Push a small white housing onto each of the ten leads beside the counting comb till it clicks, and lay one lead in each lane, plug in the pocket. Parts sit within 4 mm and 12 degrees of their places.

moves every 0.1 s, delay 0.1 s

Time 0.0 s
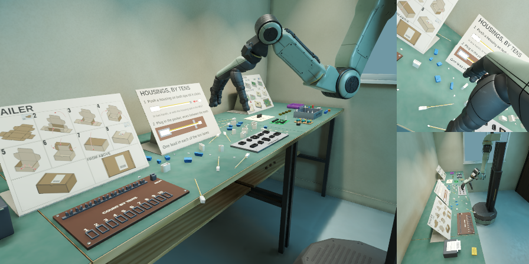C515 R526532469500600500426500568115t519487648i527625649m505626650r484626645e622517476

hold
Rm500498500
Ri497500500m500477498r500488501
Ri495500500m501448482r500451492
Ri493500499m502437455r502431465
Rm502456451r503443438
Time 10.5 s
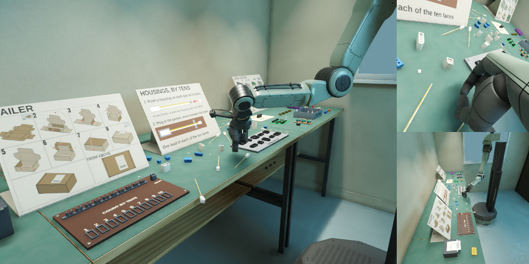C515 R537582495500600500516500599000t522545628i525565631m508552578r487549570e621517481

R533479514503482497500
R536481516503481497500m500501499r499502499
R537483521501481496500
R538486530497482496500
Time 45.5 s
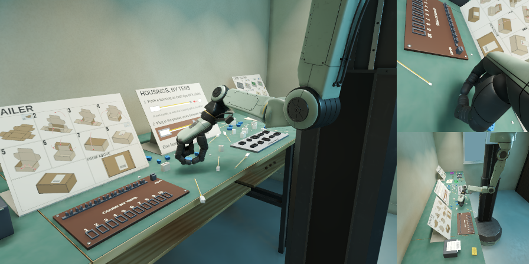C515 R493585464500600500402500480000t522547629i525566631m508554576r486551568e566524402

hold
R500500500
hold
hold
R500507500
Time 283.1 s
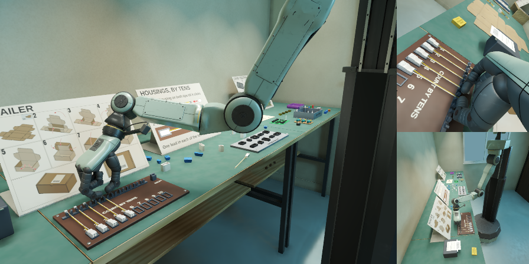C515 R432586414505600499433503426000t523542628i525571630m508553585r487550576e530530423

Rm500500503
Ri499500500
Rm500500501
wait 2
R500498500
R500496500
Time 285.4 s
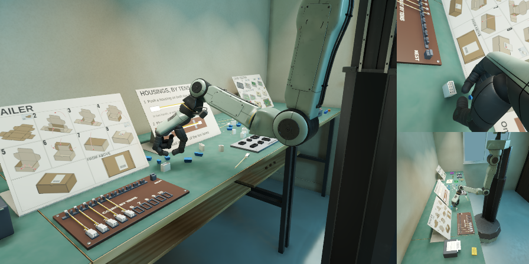C515 R476579476500600508400501490001t523542628i524571630m508552589r487548580e567540421

R533501551504517499500
R532500551504518499500
R532501551504518499500
R533501550504517498500
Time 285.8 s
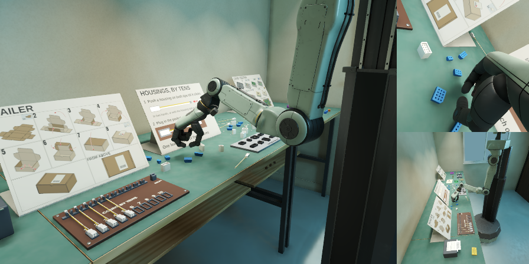C515 R491579498503599512401500517001t523542628i524571630m508552589r487548580e569540422

R533500551504517498500
R532500551504517498500
R532501551504517498500
R532501551504517498500
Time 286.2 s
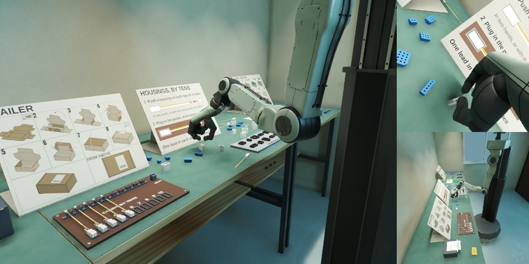C515 R506579520508599515409501542001t523542628i524571630m508552589r487548580e568540427

R532500551504518498500
R533500552504518498500
R533500551504517497500
R532500551504517497500
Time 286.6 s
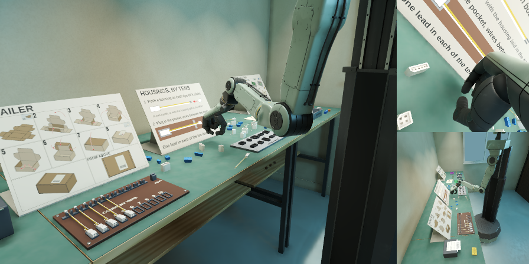C515 R520579539514598516421501562001t523542628i524571630m508552589r487548580e567538436

R532500552504517497500
R532500552503517497500
R530500549503516497500
R526502543503514497500
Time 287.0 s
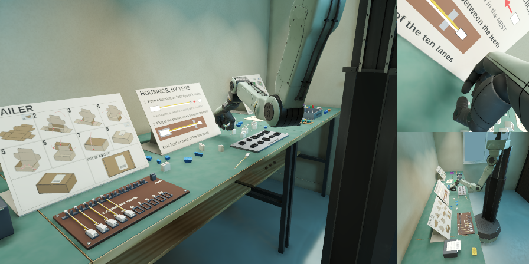C515 R537579564522596515442501582001t523542628i524571630m508552589r487548580e565534450

R519506531502510498500
R511511517502506499500
R505511508502503499500
R501506502
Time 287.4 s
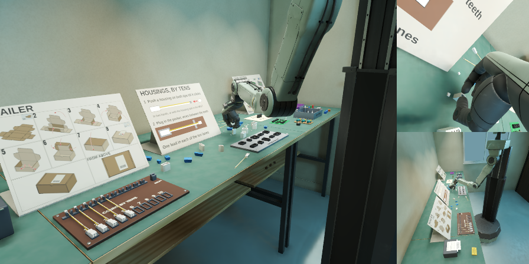C515 R546582577527595513456500590001t523542628i524571630m508552589r487548580e565529460

hold
hold
hold
R495508500
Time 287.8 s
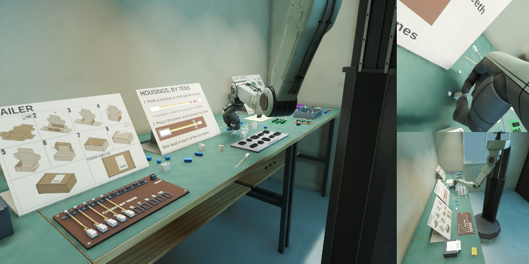C515 R547584578528595513457500590001t523542628i524571630m508552589r487548580e565529461

R491516500500499500500
R492517500
R496514501
R499508500
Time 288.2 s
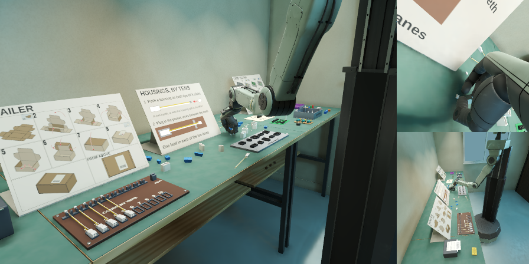C515 R544589578528595513456500590001t523542628i524571630m508552589r487548580e564529461

hold
hold
hold
Rt499501500i500499500
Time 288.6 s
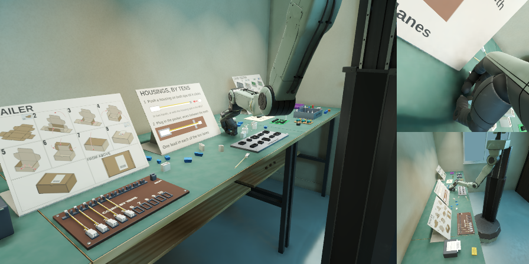C515 R544591578528595514456500590001t523542628i524571630m508552589r487548580e564529461

Rt500505500i501495500
hold
Rt500504500i500496500
Rt500503500i500496500
Rt500499500i500499500
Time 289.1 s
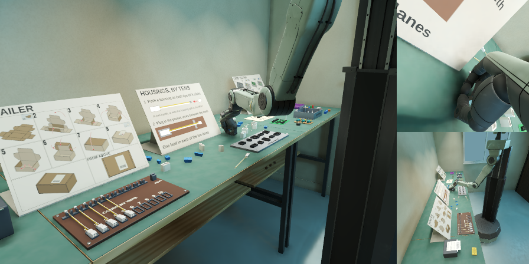C515 R544591578528595514456500590000t523546629i525567630m508552589r487548580e564529461

Rt500502498i500497498m500500498r500500498
Rt501504497i501496497m500500496r500500496
Rt501505497
Rt501506497i501495498m500500496r500500496
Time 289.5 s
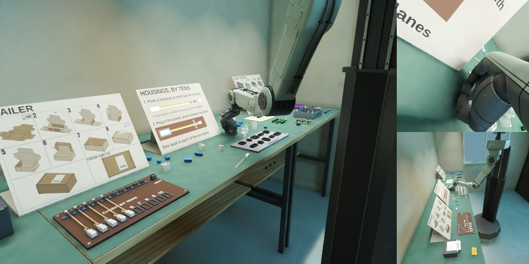C515 R544591578528595514456500590000t522546628i525566630m508553587r487548578e564529461

R500498500m500500496r500500497
R500487500m500500496r500500497
R499473499500499500500m500500496r500501497
R495463494500494500500m500500496r500501497
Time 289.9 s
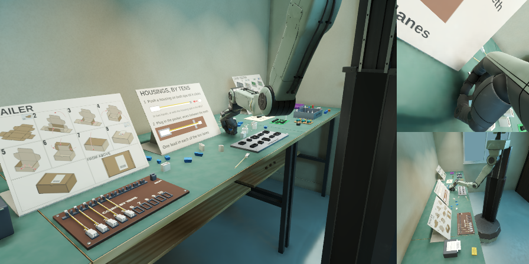C515 R544589578528595514456500590000t523546628i525566631m508553582r487548573e564529461

R490460486500488500500m500500496r500501497
R482473475499480500500r500501497
R476489467499473500500m500501498
R473498464499469500500r500502498
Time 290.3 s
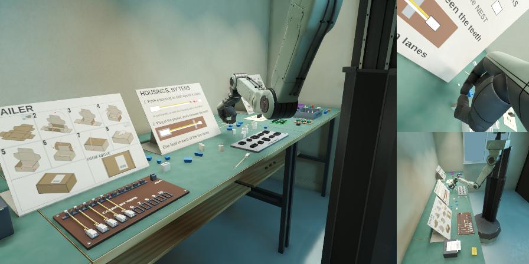C515 R539574572525595519440499580000t523546628i525566631m508553577r487550569e565531457

R473500463499468500500
R473501463499469500500
R473501463499469500500
R473500463499468501500
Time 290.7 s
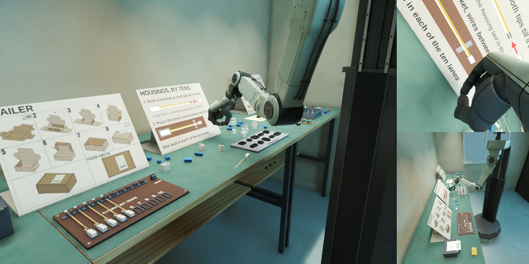C515 R526573557514595528410500545000t523546628i525566631m508554576r487552567e566534449

R473500464499468501500
R474501465499469500500
R473501464499469500500
R473501464498468500500
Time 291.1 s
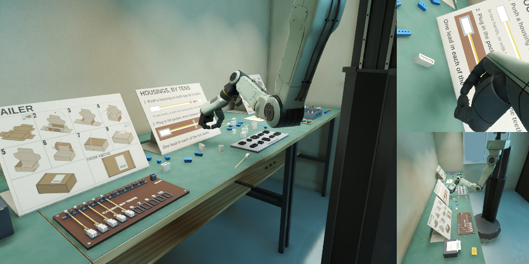C515 R513573542500595532400501498000t523546628i525566631m508554576r487552567e565535447

R473500465498468500500
R473500465499468501500
R473500465499469501500
R473500465499469500500
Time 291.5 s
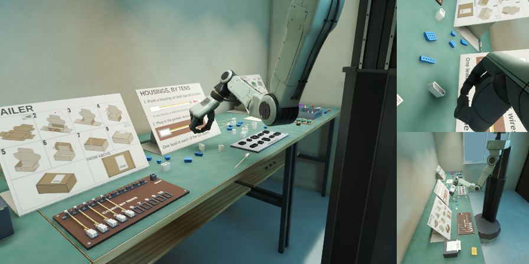C515 R500573526485595528412501452000t523546628i525566631m508554576r487552567e561534450

R472501465499468499500
R472502466499468500500
R473505467498470500500
R479518473498476500500
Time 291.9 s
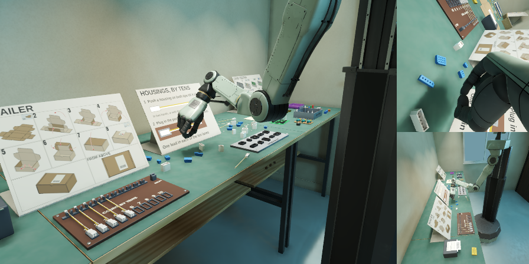C515 R487573511474595519445501417000t523546628i525566631m508554576r487552567e554531453

R485529481499483500500
R492530490500491500500
R498523498
R501512500
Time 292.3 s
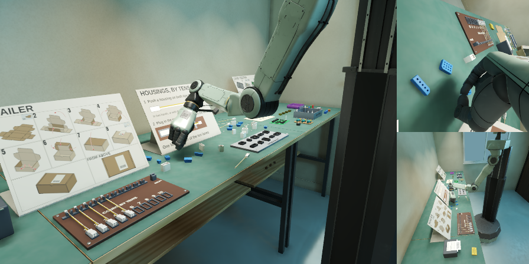C515 R479584502471595510469500405000t523546628i525566631m508554576r487552567e548529455

R501503500
Rt500504498
Rt500502499i500497498
R500501500m500500502r500499502
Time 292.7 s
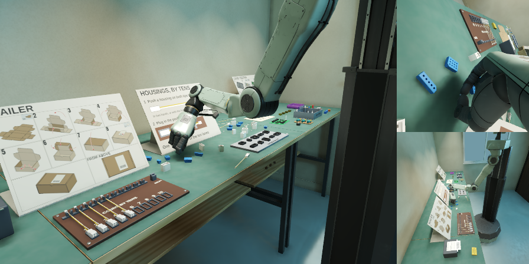C515 R480587502471595510469500405000t523546628i525566631m508554576r487552567e548529455

R500507500m500500503r500499503
R500512499r500499503
R499509499m500499502
R499503500
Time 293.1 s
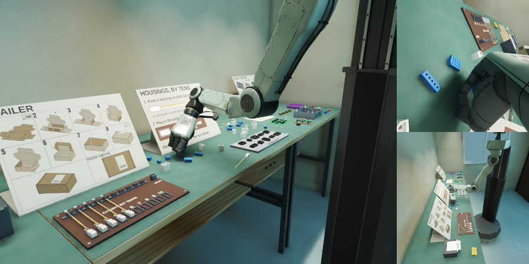C515 R480590502471595510469500405000t522546629i525566630m508554579r487551570e548529455

hold
hold
Rt500501499i500499499
Rt499500500i500499500
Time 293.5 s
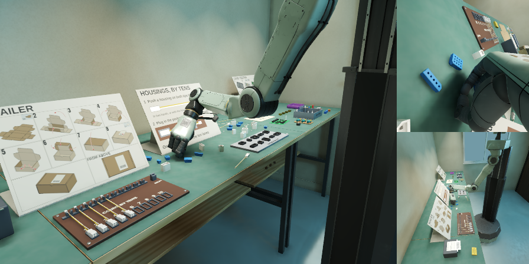C515 R479591502471595510469500405000t522546629i525566630m508553580r487550571e548528455

Rt500499500i500501500
hold
Rt501498500i500502500
Rt500497500i499505500m500499504r500499504
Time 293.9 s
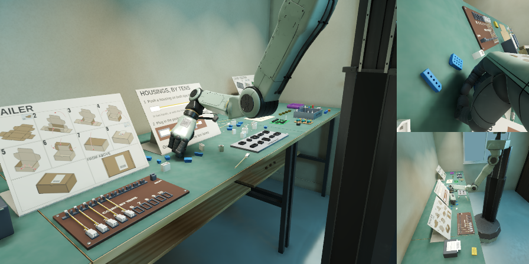C515 R479591502471595510469500405000t522545629i525566630m508553580r487550571e548528455

Rm500500506r500499506
Rm500500503r500499506
Rt500499500m500500503r500499505
Rm500500503
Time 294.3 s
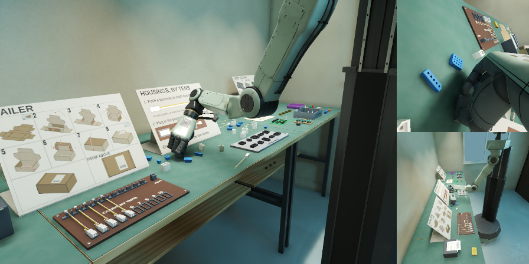C515 R479591502471595510469500405001t522542629i524571630m508552585r487549576e548528455

hold
Rm500500503
R500498500m500501502
R500496500
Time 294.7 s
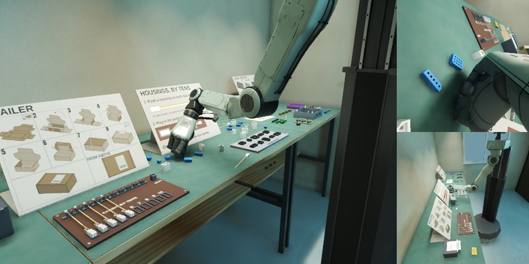C515 R479591502471595510469500405001t522542629i524572630m508552588r487548579e548528455

R500490500499501500500
R501482500499504499500
R501481501499511498500
R501489502498521496500
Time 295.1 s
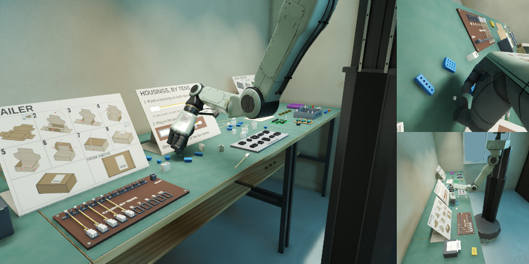C515 R480585502472595511464500407001t522541629i524572630m508553589r487548579e548529455

R501496502497528495500
R501499502497530495500
R501499503497529496500
R501499503496529496500
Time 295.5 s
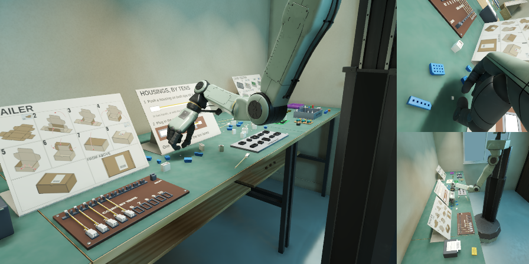C515 R481583504485598515429500430001t522541629i524572630m508553589r487548579e553532448

R501500504495530497500
R501500503495529498500
R501500504495529498500
R501500504495529498500
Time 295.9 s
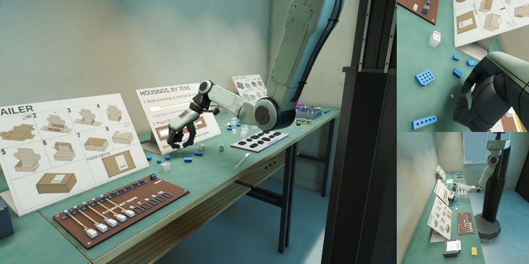C515 R482583505496599511405500468001t522541629i524572630m508553589r487548579e557535442

R502500503495529499500
R502500504495530500500
R502502504495527500500
R502504503496522501500
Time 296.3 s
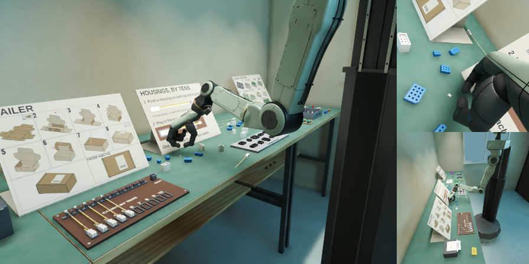C515 R483583507501600503401500513001t522541629i524572630m508553589r487548579e560538436

R501504502498515501500
R501502501499507500500
hold
R500500499
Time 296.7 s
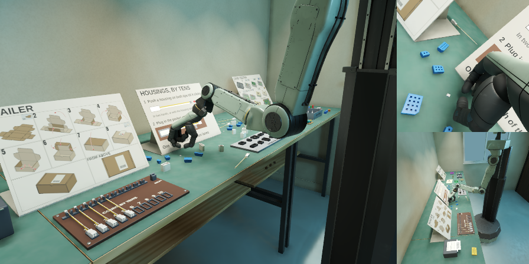C515 R483584507500600499405500532001t522541629i524572630m508553589r487548579e562538433

hold
R498503496
R495510488501499500500
R495515486
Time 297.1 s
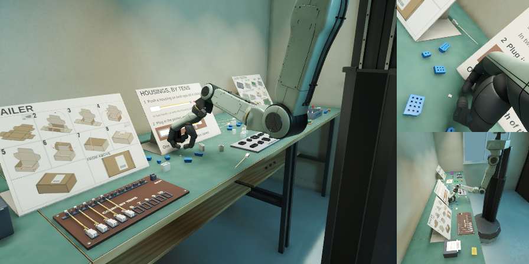C515 R482585506500600500405500531001t522541629i524572630m508553589r487548579e562538432

R496515490500499500500
R498512495
hold
R500501500
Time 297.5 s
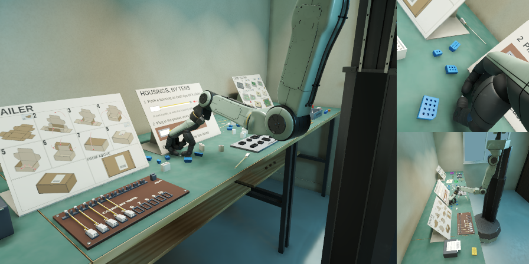C515 R481591502500600500405500530001t522541629i524572630m508553589r487548579e563539429

hold
hold
Rt500503500i500497500
Rt500505500i501495500
hold
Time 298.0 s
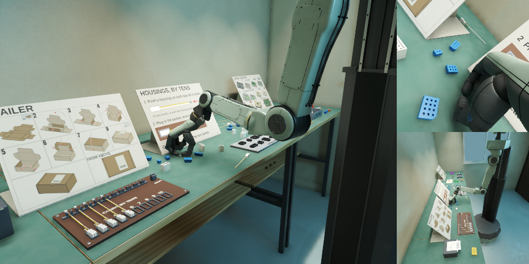C515 R481591502500600500405500530000t522543629i524570630m508553589r487548579e563539429

Rt500504500i501495500
Rt500503500i500495500
Rt500499500i499500500
Rt500501498i500498498
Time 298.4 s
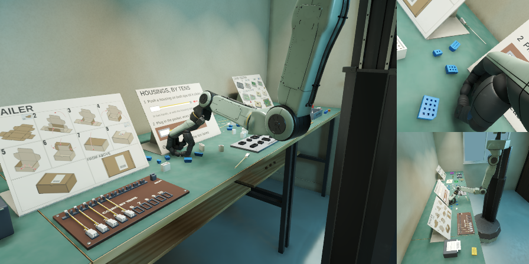C515 R481591502500600500405500530000t522546629i525566632m508553589r487548579e563539429

Rt501504497i501496497m500500497r500500497
R500493500t501505497i501495497m500500496r500500496
R500481500m500500496
R497474493500496500500t501506497m500500496r500500497
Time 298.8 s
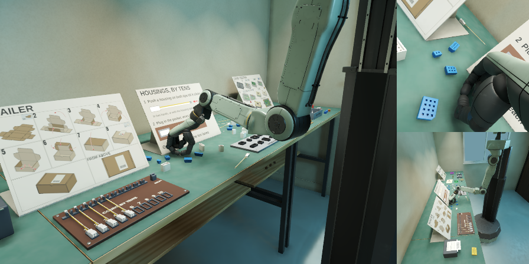C515 R481589502500600500405500530000t522546628i525566630m508553586r487548576e563539429

R493474479500489500500m500500496r500500497
R488481464500481500500m500500496r500500497
R484492452500475500500m500500496r500501497
R481498446499472500500
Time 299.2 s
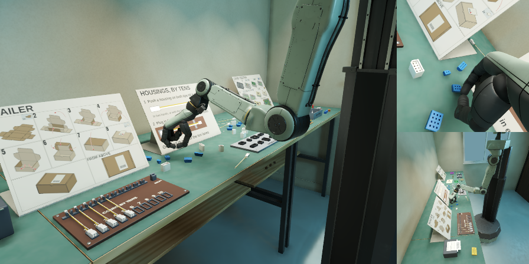C515 R477579491500600501400500509000t522546628i525566630m508553581r487549572e562539429

R480500444499470500500m500500497r500501497
R481500444499470500500m500501497r500501497
R482500445499470500500
R483501449499472500500r500501498
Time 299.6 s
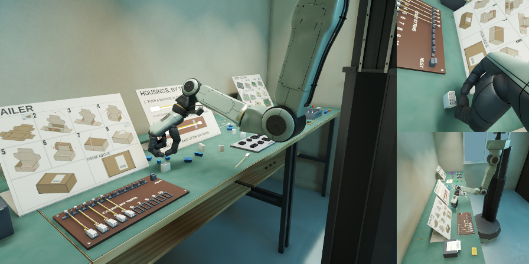C515 R468579467500600501406500465000t522546628i525566630m508554577r487550569e559539427

R484501455499476500500
R488502465498482500500
R492504476498488500500
R495504487499493500500
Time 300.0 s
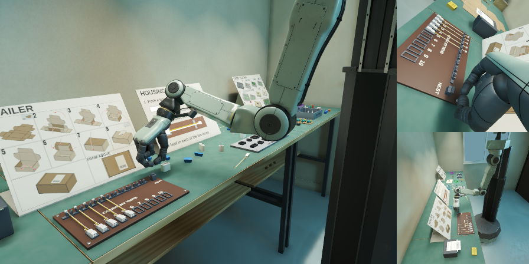C515 R461580449500600501422501437000t522546628i525566630m508554576r487551567e554538427

R498502495499497500500
hold
hold
hold
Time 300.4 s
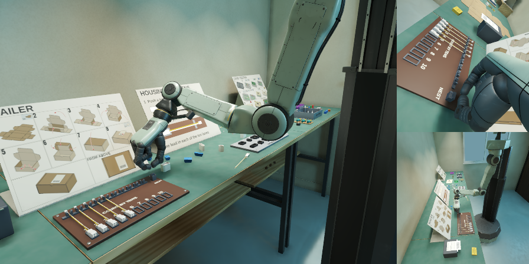C515 R460581447500600500425500434000t522546628i525566630m508554576r487551567e552537428

R504503495
R508505490
R508506489
R506505491
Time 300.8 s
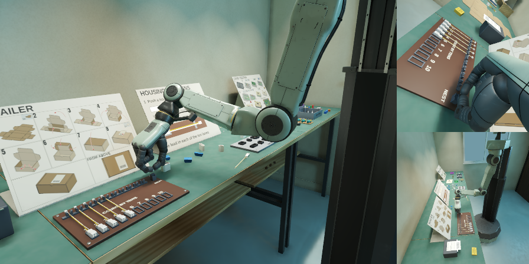C515 R462582444500600500425500434000t522546628i525566630m508554576r487551567e554538426

R504506495
R501507499
R499505501500499500500
R498502502
